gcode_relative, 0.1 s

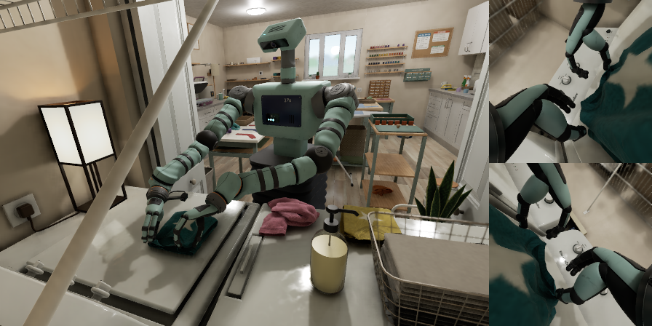R 727 -74 58, 51 21 -83, 60 60 52, 36, tips 12 15 104, 17 64 105, 4 64 105. L 688 27 57, 55 6 -83, -81 27 -52, 36, tips 12 -15 104, 18 -64 105, 3 -63 106. Base. Camera 1013 470 470, -76 -55 -35, -57 82 -6

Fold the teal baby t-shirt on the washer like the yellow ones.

T1 G91 G1 X-1.1 Y-1.5 Z6.7 A-0.1 B0.9 C0.2 S48.0
T2 G91 G1 X-1.5 Y0.5 Z6.2 A0.0 B1.4 C-0.4 S48.4
